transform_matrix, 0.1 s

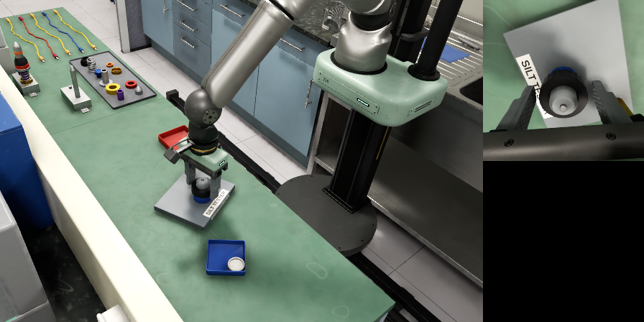R 624 55 55, 0 0 -100, 24 -97 0, 66. Camera 1043 663 768, -50 -57 -65, -79 61 7
matrix: 0.972 0.236 0.002 0.624 0.236 -0.972 0.001 0.055 0.002 0.000 -1.000 0.055; gripper: 0.066

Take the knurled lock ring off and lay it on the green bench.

matrix: 0.978 0.207 0.001 0.624 0.207 -0.978 0.000 0.055 0.001 0.000 -1.000 0.055
